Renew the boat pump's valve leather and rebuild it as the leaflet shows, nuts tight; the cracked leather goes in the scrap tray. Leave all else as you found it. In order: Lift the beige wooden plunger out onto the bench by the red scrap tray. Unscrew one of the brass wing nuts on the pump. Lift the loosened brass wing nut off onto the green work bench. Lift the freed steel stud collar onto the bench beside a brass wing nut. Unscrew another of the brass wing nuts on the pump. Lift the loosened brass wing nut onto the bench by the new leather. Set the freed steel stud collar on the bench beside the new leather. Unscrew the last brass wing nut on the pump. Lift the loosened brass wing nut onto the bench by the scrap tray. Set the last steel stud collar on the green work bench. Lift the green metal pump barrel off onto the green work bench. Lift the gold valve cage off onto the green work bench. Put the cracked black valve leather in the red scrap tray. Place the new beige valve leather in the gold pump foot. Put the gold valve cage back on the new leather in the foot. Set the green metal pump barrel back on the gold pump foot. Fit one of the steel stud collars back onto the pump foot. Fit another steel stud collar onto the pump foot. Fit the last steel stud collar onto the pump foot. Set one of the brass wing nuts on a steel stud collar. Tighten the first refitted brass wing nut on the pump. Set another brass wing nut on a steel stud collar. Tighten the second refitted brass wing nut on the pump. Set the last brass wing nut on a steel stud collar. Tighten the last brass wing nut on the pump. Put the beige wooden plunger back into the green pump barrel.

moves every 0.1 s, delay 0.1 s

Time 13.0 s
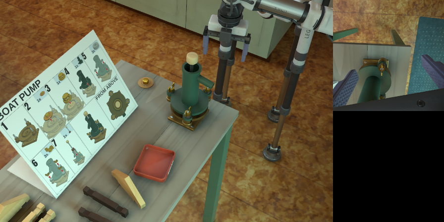C547 R548709504499600500596501471110e635674491

hold
R500498500
R500492500e500492500
R500484500e500484500
R500477500e500478500
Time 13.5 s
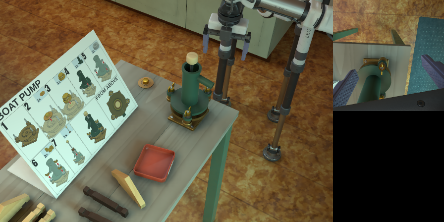C547 R548707504499600500596501471110e635673491

R500473500e499476500
R500473500e499475500
R500476500e500476500
R500478500e500477500
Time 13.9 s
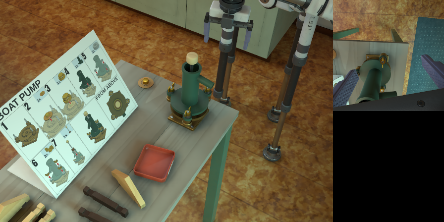C547 R548696504499600500596501471110e635663491

R500478500e500477500
R500477500e500477500
R500477500e500477500
R500480500e501479500
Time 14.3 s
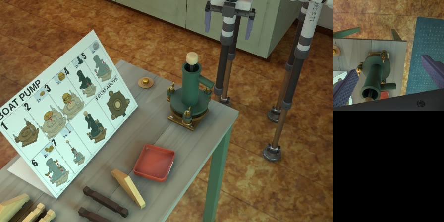C547 R548687504499600500596501471110e635653491

R500487500e501483500
hold
hold
R500500500
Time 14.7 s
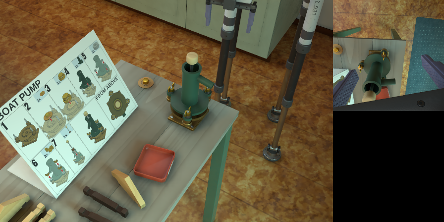C547 R548682504500600500596501471110e636647491

hold
hold
R492501494500504500460
R482502487500508500460e485492496
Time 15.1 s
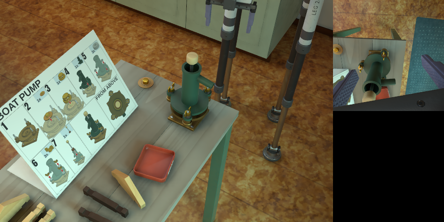C547 R548682504499600500596501471110e636647491

R470503478500513500460e475487494
R461502471499518500500e465492489
R457503468499520500460
R457504468499520500472
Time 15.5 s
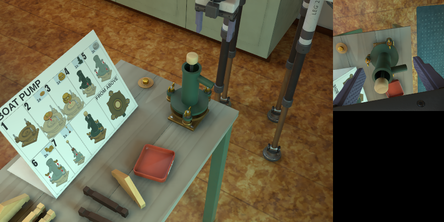C547 R535683494500600500587500451076e626644488

R465504474500516500500
R475502482500511500500
R487501490499506500500
hold
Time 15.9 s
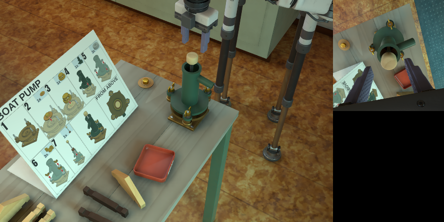C547 R522684485501600501576500435055e611647483

hold
hold
hold
R500508501
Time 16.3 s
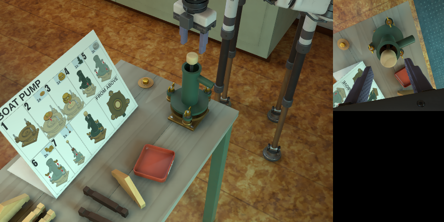C547 R521685484501600500575500434055e610647483

R499517501
R499524501
R500526501
R500522500
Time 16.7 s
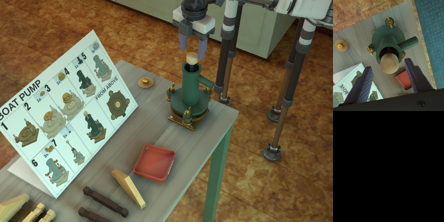C547 R521692485501600500575499434055e610649482

R500515500
R500507500
hold
hold
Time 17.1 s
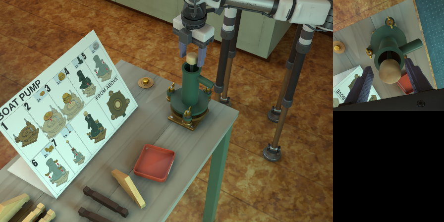C547 R521697485500600500575500434055e611653481

R500500500500500501460
R500500500500500501460
R500500500500500500460
R500500500500500500460
R500500500500500500466
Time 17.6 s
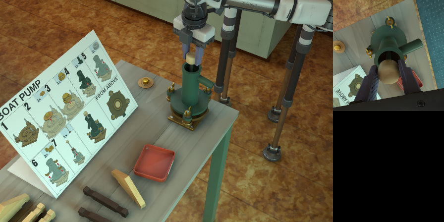C547 R521697485500600500575500434033e611653481

hold
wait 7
R500486500
R500470500
R499455500
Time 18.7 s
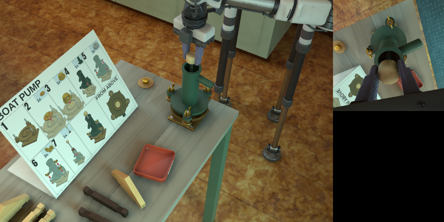C547 R521696485500600500575500434033e611652481

R500449500
R500446500
R500446500
R499446499
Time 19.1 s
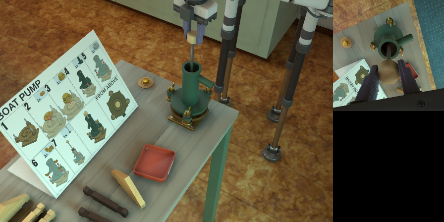C547 R521676485500600500575500434033e609643484

R498448497
R495462490
R492480483
R490499481
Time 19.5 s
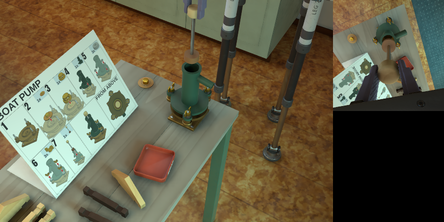C547 R520655483500600500575500434033e604633487

R490510482
R486522477
R481531471
R475536468
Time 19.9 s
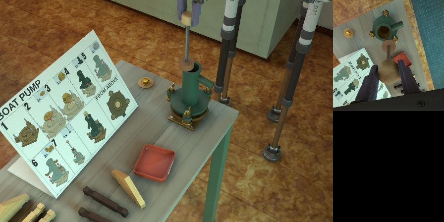C547 R516658475500600500575500434033e599635486

R473537469
R471537471
R469538473
R466538476
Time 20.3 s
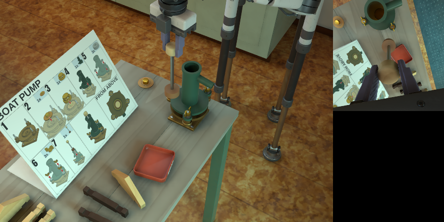C547 R505674462500600500575500434033e589643483

R464538479
R462537481
R462536484499500500500
R463539487
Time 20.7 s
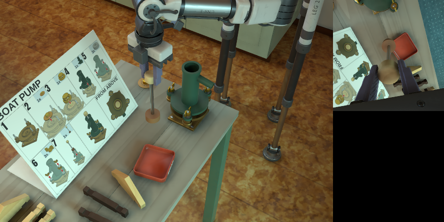C547 R490690453500600501575501434033e573651484

R467542490
R477547493
R487548496
R495538499
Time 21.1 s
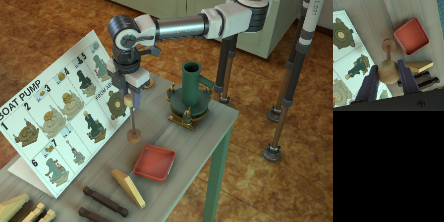C547 R477707448500600500575500434033e558660488

R499523500
R500510500
hold
hold
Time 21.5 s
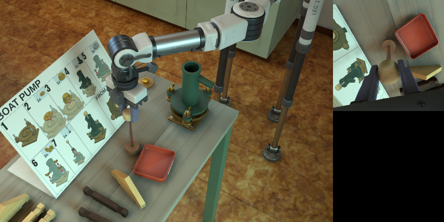C547 R476719448500600500575500434033e558666487

R500500500500500500522
hold
hold
hold
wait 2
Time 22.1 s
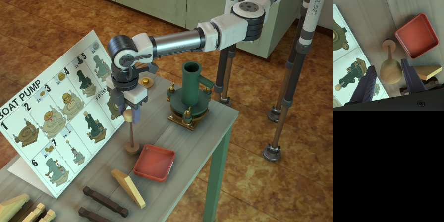C547 R476719448500600500575500434051e558666487

R500499500
R500490500
R500479501
R500467502
